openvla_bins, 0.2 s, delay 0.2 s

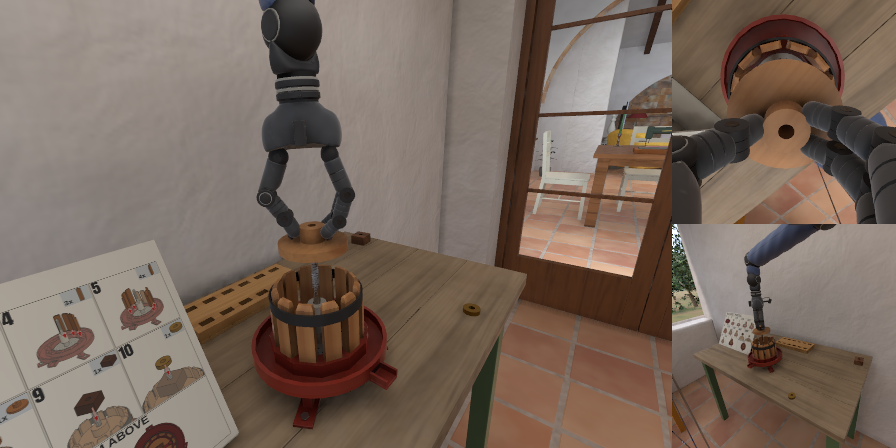R -39 0 489, 6 95 32, 100 -8 3, 28, tips 0 -27 176, 15 24 178, -15 25 178. Base. Camera 418, -5 -95 -31

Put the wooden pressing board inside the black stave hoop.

129 153 135 128 128 128 23 128 128 128 128 128 128 128 128 128 128 128 128
